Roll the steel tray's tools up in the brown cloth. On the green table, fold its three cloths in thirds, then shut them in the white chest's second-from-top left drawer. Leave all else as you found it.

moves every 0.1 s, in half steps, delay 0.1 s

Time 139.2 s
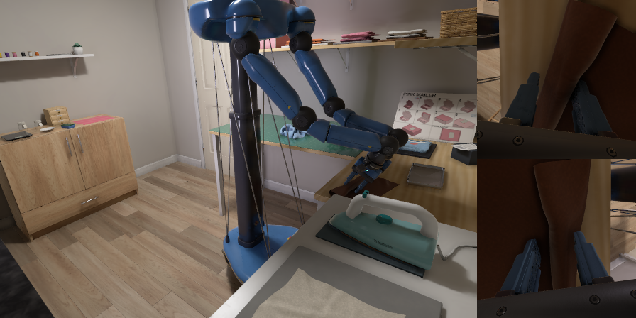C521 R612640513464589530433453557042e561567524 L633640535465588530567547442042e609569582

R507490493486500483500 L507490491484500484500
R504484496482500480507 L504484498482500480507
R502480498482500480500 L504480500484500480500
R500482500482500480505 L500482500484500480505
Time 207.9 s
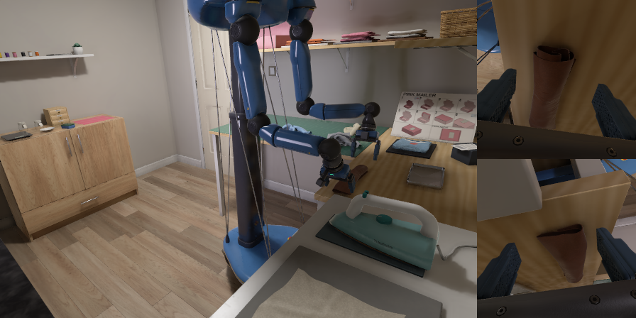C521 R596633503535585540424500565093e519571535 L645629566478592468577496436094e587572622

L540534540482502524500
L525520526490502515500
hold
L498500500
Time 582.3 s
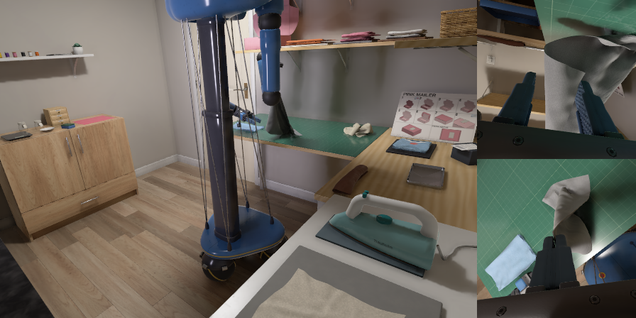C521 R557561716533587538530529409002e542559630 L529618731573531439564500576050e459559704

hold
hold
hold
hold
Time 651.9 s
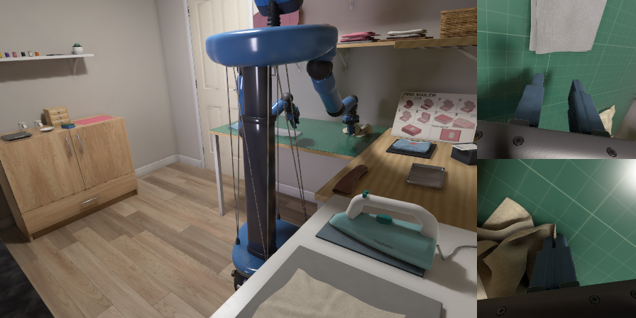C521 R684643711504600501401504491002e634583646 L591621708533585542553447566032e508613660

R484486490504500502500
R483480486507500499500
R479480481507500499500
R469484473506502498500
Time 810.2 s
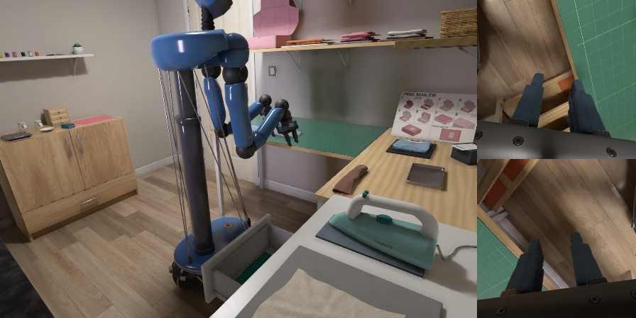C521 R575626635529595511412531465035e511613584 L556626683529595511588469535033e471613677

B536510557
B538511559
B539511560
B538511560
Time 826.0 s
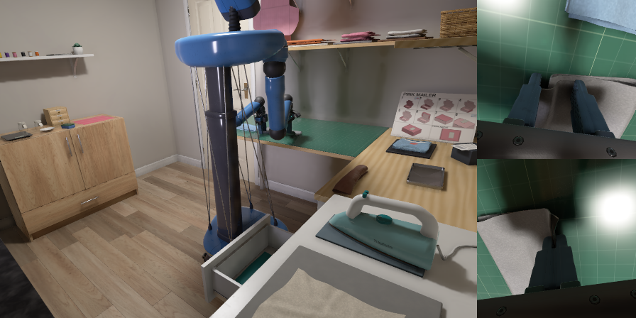C521 R582636720511598514439517423003e552612644 L539643753509599511563486577038e472613705

L500506500500500500494
hold
hold
hold
hold
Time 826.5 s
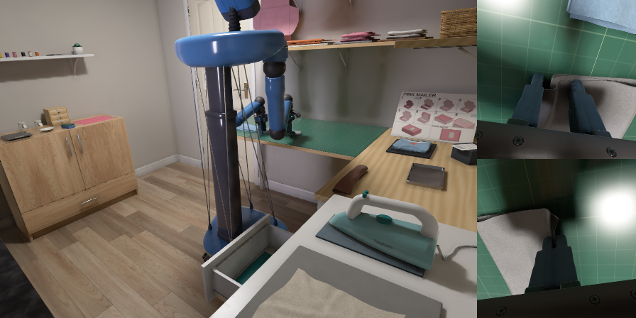C521 R582636720511598514439517423003e552612644 L538643753508599510563487577032e472613705

hold
L503506503501500499494
hold
hold
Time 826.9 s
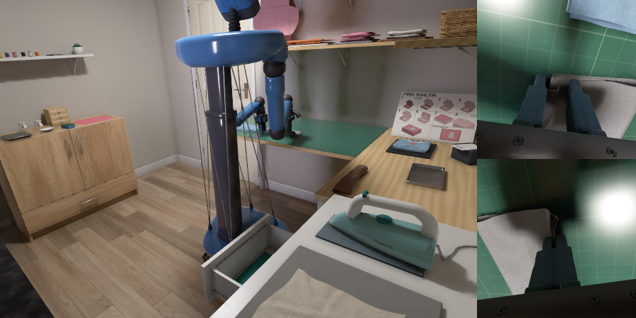C521 R582636720511598514439517423003e552612644 L539643753508599510563487577027e472613705

L503506503501500499497
L503506503501500499493
hold
L503506503
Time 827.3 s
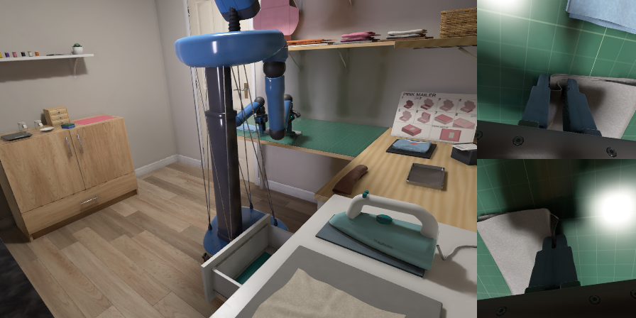C521 R582636720511598514439517423003e552612644 L539643753509599510563486577020e472613705

hold
L503506503500500500494
L504506504
L503506503500502500497
hold
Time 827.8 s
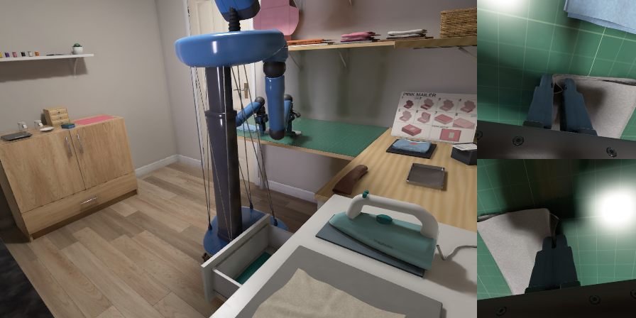C521 R582636720511598514439517423003e552612644 L539643754509599510563486577013e472613705

L500506500500500500500
hold
hold
L500506500500500500493
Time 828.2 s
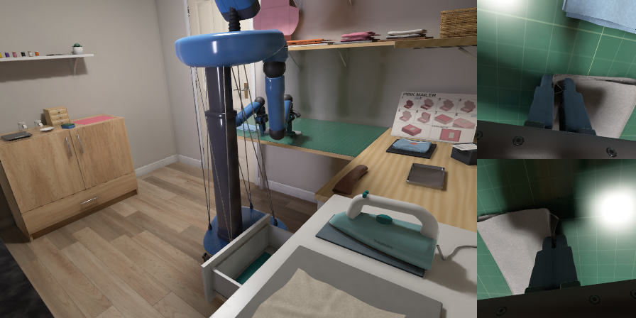C521 R582636720511598514439517423003e552612644 L539643754509599511563486576013e472613705

L500506500500500500493
L500506500499500501494
L500506500499500501494
L499506499499500501494
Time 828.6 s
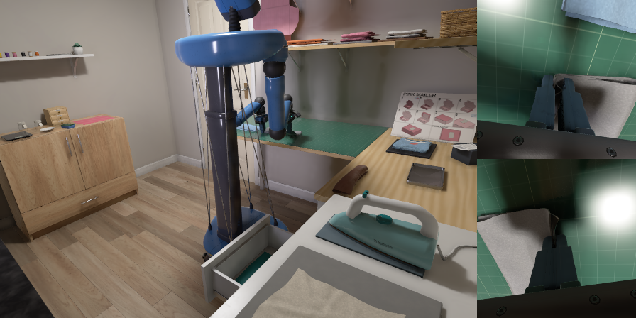C521 R582636720511598514439517423003e552612644 L539643754509599511563486576011e472613705

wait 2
L499502499
L500498500
L500496500
L500494500
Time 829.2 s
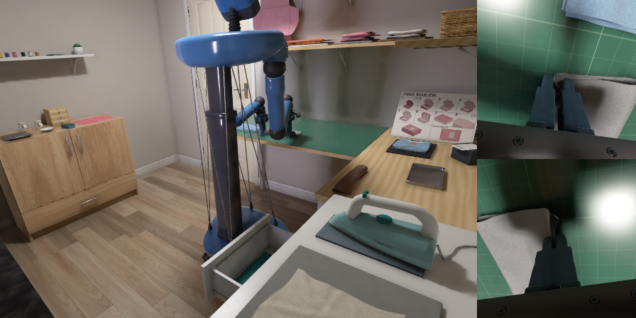C521 R582636720511598513439517423003e552612644 L539643754509599510563486577011e472613705

L500494500
hold
hold
hold
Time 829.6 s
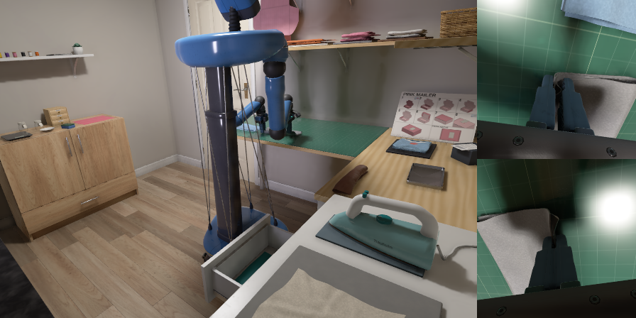C521 R582636720511598513439517423003e552612644 L539642754509599510563487577011e473613706

L505488506
L512480513
L512488513
L508502512
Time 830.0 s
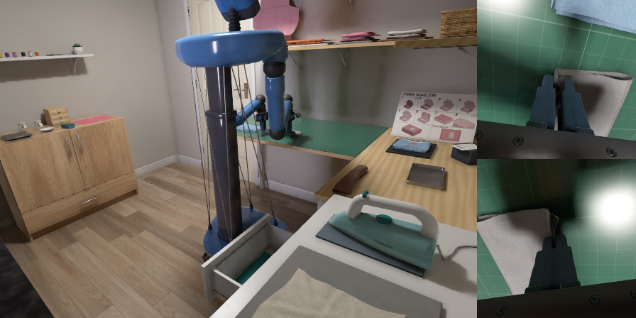C521 R582636720511598513439517423003e552612644 L541640756509599510563487577011e476612708

L507506510
L507506507501500499509
L503504503
L497502497500500500510
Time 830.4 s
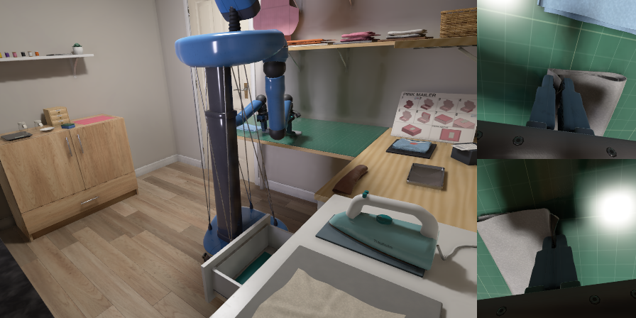C521 R582636720511598513439517423003e552612644 L542641758509599511563486576011e476612708

L496502496500500500509
L496502496500500500515
L496500496
L496500496
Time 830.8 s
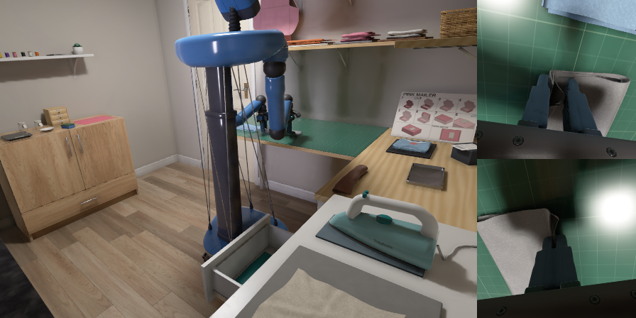C521 R582636720511598513439517423003e552612644 L542641757509599511563486576021e476612708

hold
hold
hold
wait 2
L500502500510500493497
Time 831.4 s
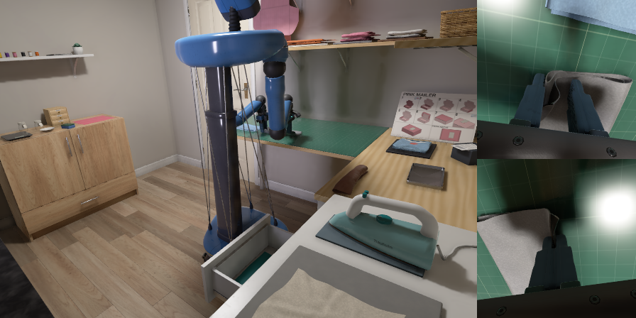C521 R582636720511598513439517423003e552612644 L541641756509599511563486576030e475612707

L500502500521500484494
L499502499524500479500
R499498499 L499500499522500480489
L499502499516500488500
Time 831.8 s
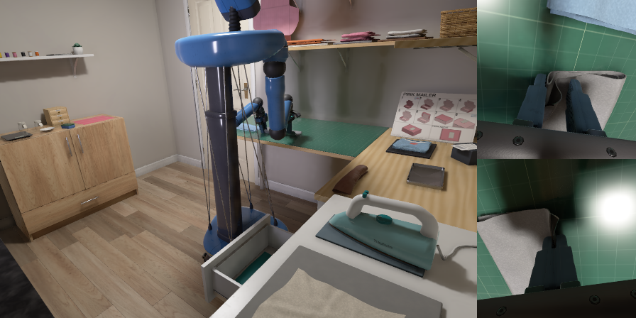C521 R582636720511598514439517423003e552612644 L541642756522594526560466573019e465613700

L500502500510500493495
L500504500504500496500
L499504499503500497500
hold
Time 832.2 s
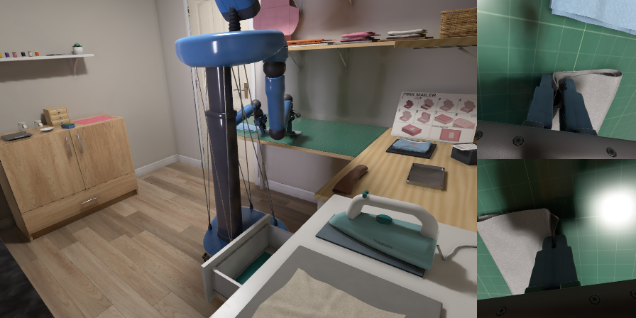C521 R582636720511598513439517423003e552612644 L541642756526591531558460571014e461613698

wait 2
L499502499499500501493
L499502499500500500493
L499502499500500500493
L500502500499500501494
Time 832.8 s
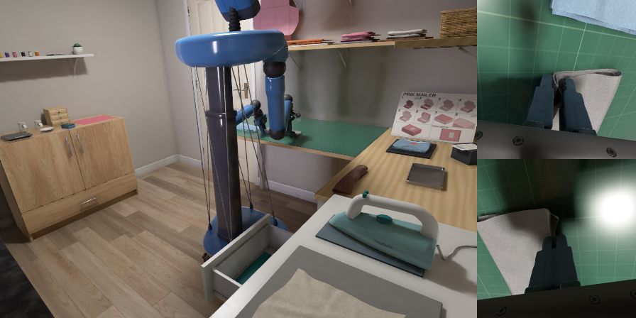C521 R582636720511598513439517423003e552612644 L541642756526591532558459570006e461613698

hold
L500500500500500500500
hold
hold
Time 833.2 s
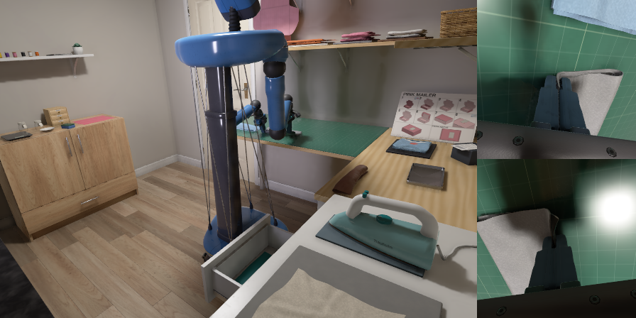C521 R582636720511598513439517423003e552612644 L541642756526591531558460571005e461613698

hold
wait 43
R501494501503502497500 L503486503497502503500
R503488503506502495500 L504472504494502505500
R504486504507500493500 L505466503493502507500
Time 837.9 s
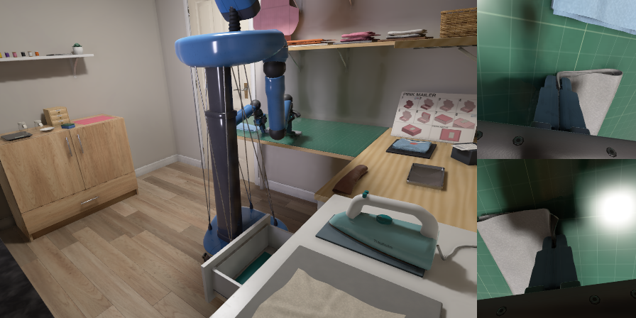C521 R582635720512598514438518423003e552612644 L541641756525592530559460571005e462613699

R504486504507500493500 L505466503493502507500
R504486504507502496500 L504468504494500505500
R501486504507502496500 L504470504494500505500
L501480501
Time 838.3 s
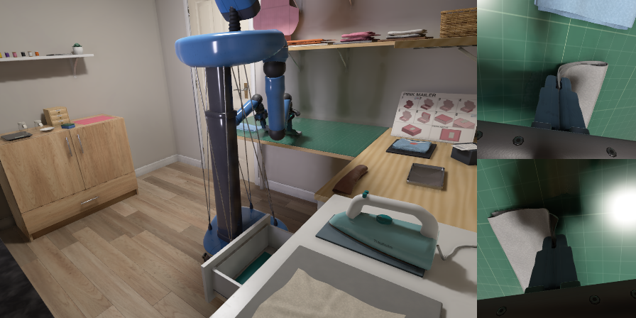C521 R583633721516597519439525425003e551612642 L542634757521594525561467572005e469613703

hold
L500500500
hold
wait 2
R507482502504502496500 L504484502501502499500
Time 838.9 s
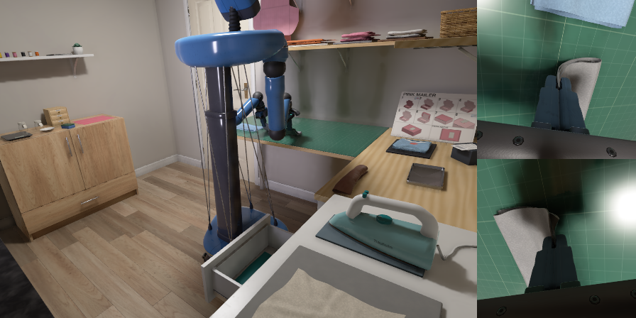C521 R583632722517596521439527426003e551612642 L543632757520595524562469572005e472613705

R511466503507502493500 L507468505504502496500
R511462503507502493500 L508460503506500495500
R510462502507504493500 L508462503506500495500
R510460502509504492500 L510460505506502495500
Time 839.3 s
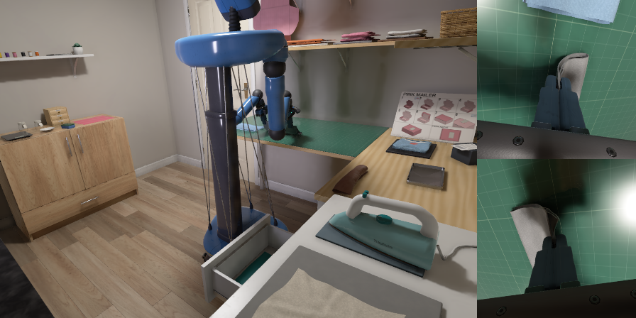C521 R585626722521595525439532428003e551612643 L544626758522594526561466571005e473613706

R511460503509502492500 L511460506506502495500
R512458505509502492500 L514458506506502495500
R515454505509502492500 L514454506507500493500
R515452505509500492500 L515452505509500492500
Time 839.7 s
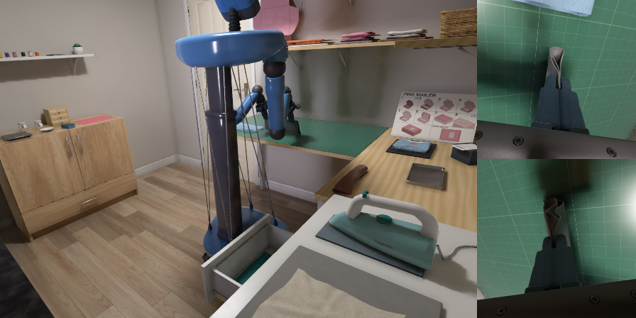C521 R588616723527591531440542432003e552611646 L547616759527591531560459568004e478612709

R515452505509500492500 L517452507509500492500
R515452505509502492500 L515452508509500492500
R514454506509502492500 L515454505509502492500
R508472503 L510472502
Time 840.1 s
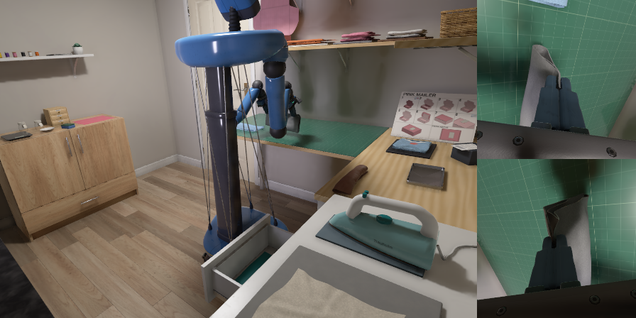C521 R591606724532587536442549435003e553611649 L550606761532588536558452566004e482611711

L504490502501500499500
R500498500
hold
hold
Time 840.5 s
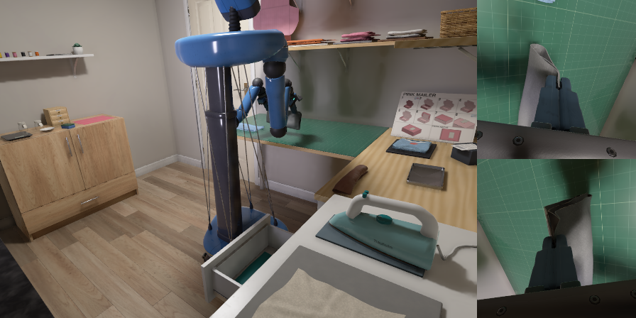C521 R592603725534586538443551436003e554610650 L551603761534586538557449564004e484611712

hold
hold
hold
hold
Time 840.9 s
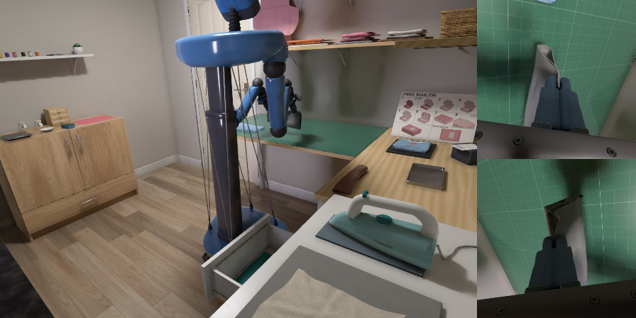C521 R592603725534586538443551436003e554610650 L551603761534586538557449564004e484611711

hold
hold
hold
hold
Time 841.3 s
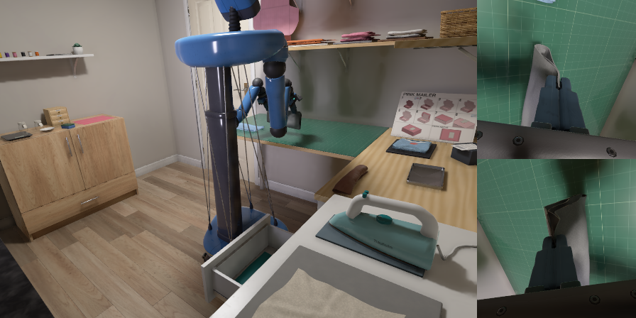C521 R592603725534586538443551436003e554610650 L551603761534586538557449564004e484611711

hold
hold
hold
B498499498
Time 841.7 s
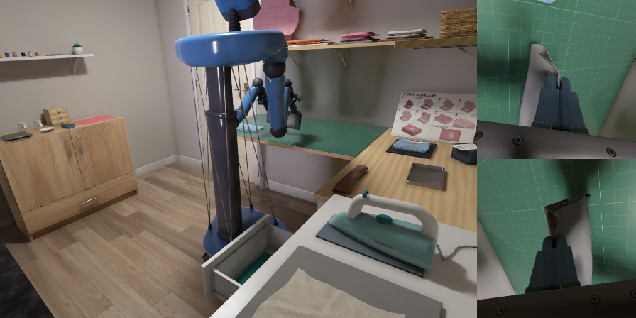C521 R592603725534586538443551436003e554610650 L551603761534586538557449564004e484611711

B493498490
L499498499 B485497478
B477495466
B469493455
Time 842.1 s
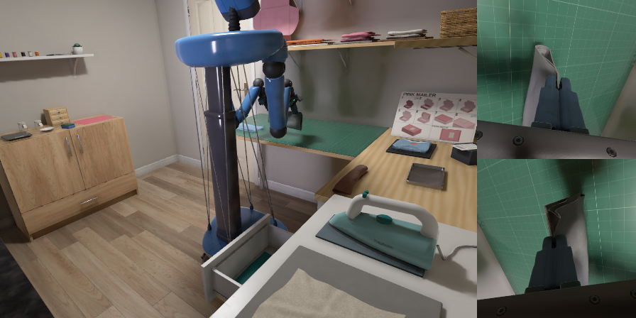C521 R593603719535586537440551438003e552610646 L553603757535586536559449562004e484611709

B462492444
B456491436
B452491431
B450491427
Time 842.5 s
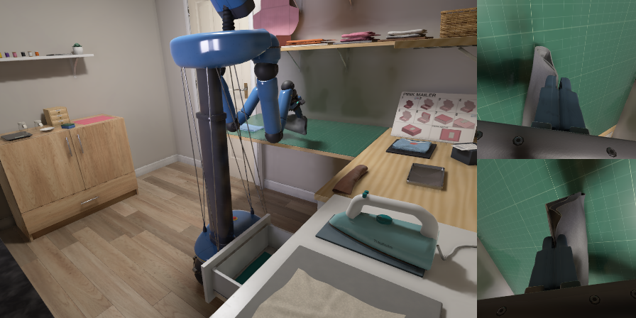C521 R595603687541586531431551449003e542610622 L561603731541586530569449552004e486611696

B450491425
B451491426
B452491429
B455492434
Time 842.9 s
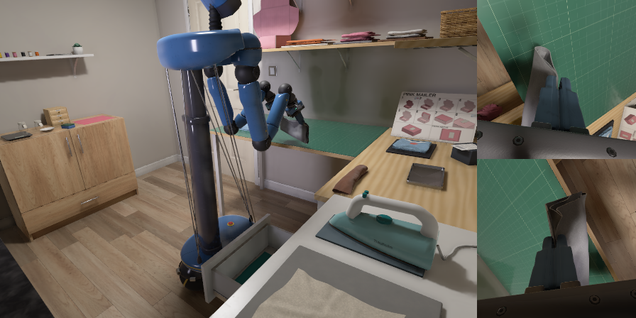C521 R587603644547586521421551466003e522610593 L565603695547586521579449535004e483611677

B461492442
B467493451
B474494461
B482496473
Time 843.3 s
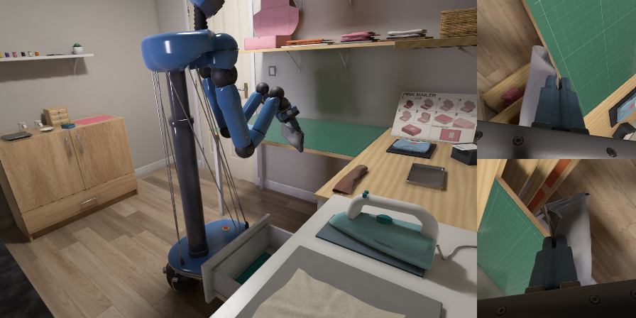C521 R574602612550586512417552480003e501610573 L562602666550586512584449520004e479611663

B491498486
B498498494
B501495491
B501490480
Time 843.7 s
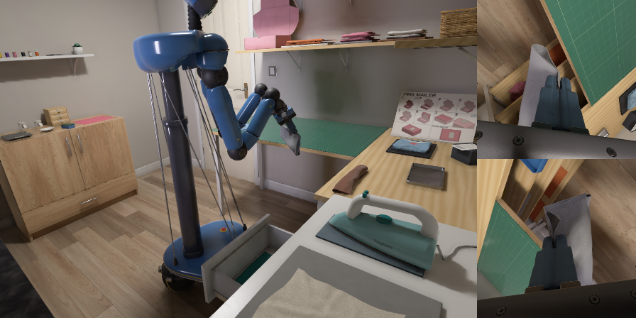C521 R570603603551586509416551485003e494610567 L560603657550586509585449515004e478611659

B499485469
B498480460
B497475451
B497472443
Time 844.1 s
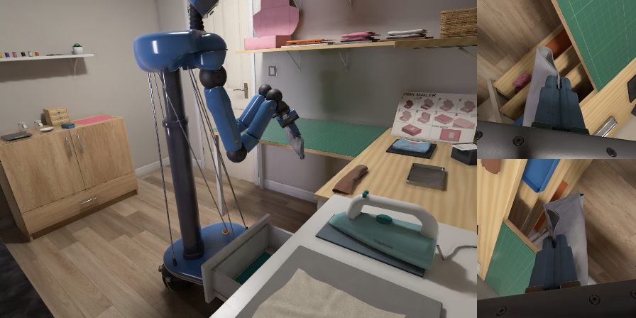C521 R571603587551586504414551492003e492610558 L566603642551586504586449508004e483611651

B497469436
B497467431
B497464427
B497463424
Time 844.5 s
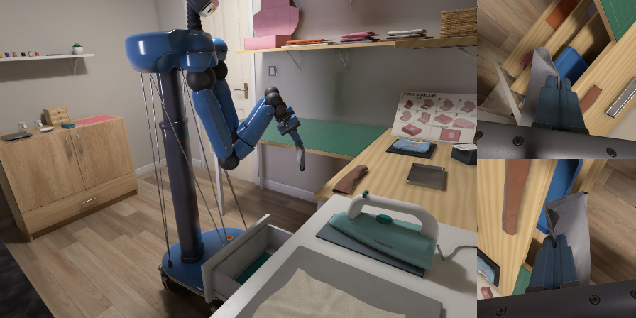C521 R565603550551586495415551509003e483610537 L571603604551586494586449491004e491611629

B496462422
B496462421
R498498501 B496463424
B497465427
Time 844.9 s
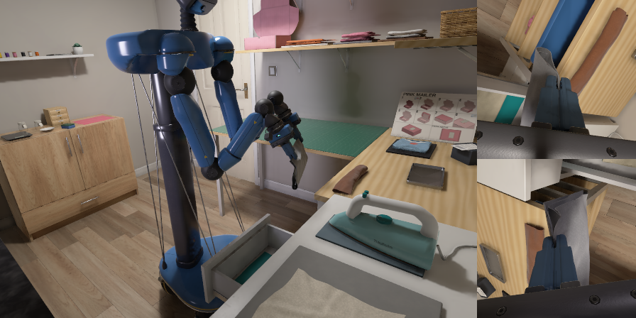C521 R549603506548586483419551529003e466610513 L568603558548586483581449471004e496611601

B497467431
B497470436
B498473443
B498476451
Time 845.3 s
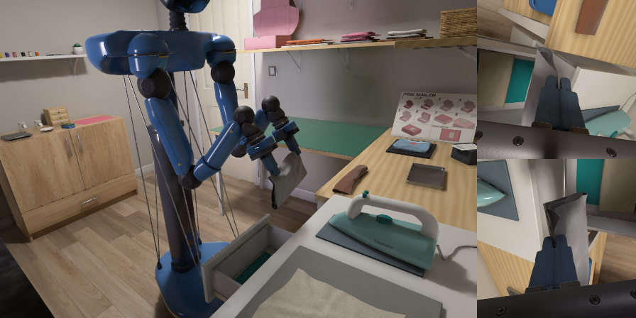C521 R523603468543586472428551547003e442610494 L554603514543586472572449453004e494611571

B499480460
B499485470
B500491480
B500496491
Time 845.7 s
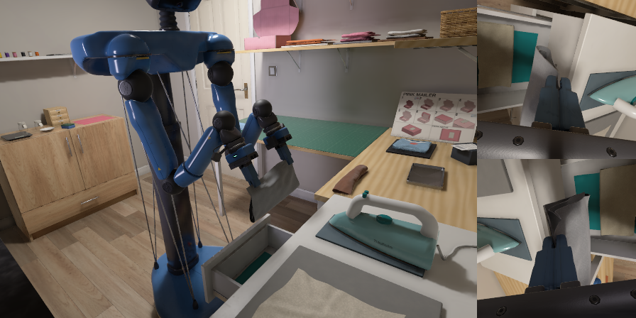C521 R508603452540586468434551555003e432610488 L543603495539586468566449445004e491611560

hold
hold
hold
hold
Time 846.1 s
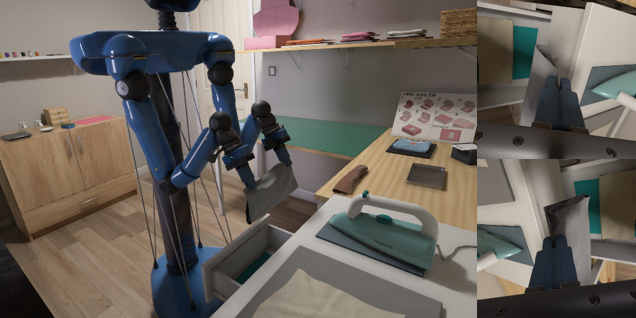C521 R507603452539586467435551556003e432610488 L543603494539586467566449445004e491611560

hold
hold
hold
hold
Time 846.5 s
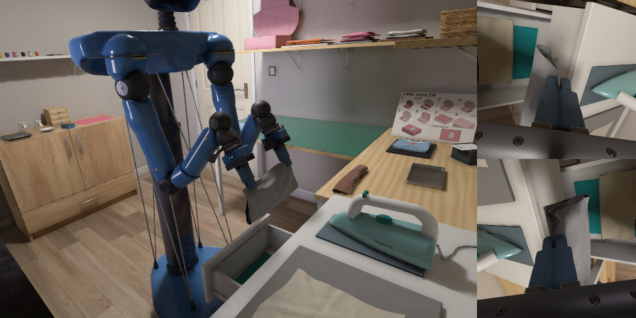C521 R507603451539586467435551556003e432610488 L542603494539586467566449445004e491611560

R508530494 L509532495
R514562488 L515564487
R517574486 L517576486
R517572486 L517576486
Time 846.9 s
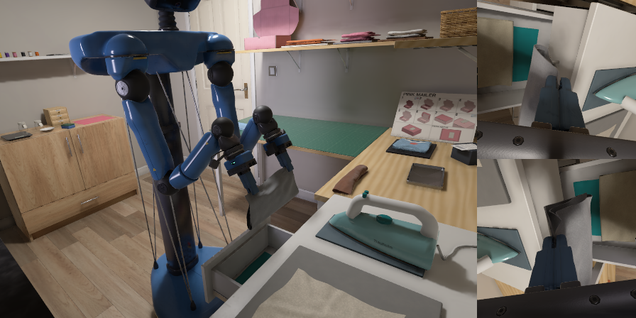C521 R509610450539586467434551556003e428611489 L544610493539586467566449444004e489612563

R517572486 L518576487
R518572487 L518574487
R518574487 L517576486
R517572486 L518576484
